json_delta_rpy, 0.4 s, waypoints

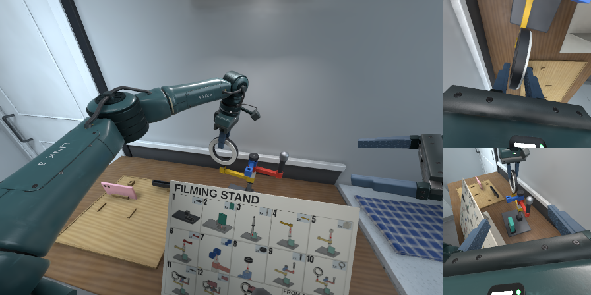R 417 -207 350, 47 80 -37, 88 -42 21, 110. L 583 121 256, 4 17 -98, -98 20 0, 28. Base. Camera 117 20 531, 83 19 -53, 22 -97 0

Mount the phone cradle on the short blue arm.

{"right": {"position": {"x": 0.0, "y": 0.0, "z": 0.1}}, "left": {"position": {"x": 0.0, "y": 0.1, "z": 12.6}}, "base": {"forward": -0.2, "left": 0.2, "turn_left": 0.0}}
